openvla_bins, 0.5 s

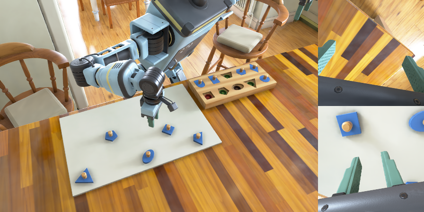R -21 55 973, 0 66 75, -37 70 -61, 33. L 705 -461 1234, 0 67 74, 68 -54 49, 110. Base. Camera 853, 0 -67 -74

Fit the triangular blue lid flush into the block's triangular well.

56 173 88 128 122 121 77 128 128 128 128 128 128 255 128 128 128
